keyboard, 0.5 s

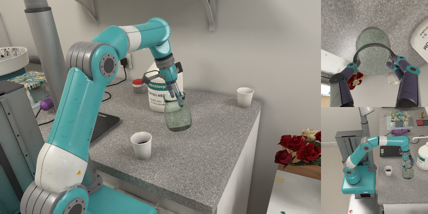R 31 371 744, 25 97 5, -20 0 98, 60, tips 0 -38 122, 10 38 123, -10 33 123. Camera 515, -3 47 88, 100 7 0

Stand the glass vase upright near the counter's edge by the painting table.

> a3 r1 s100 j3 x15
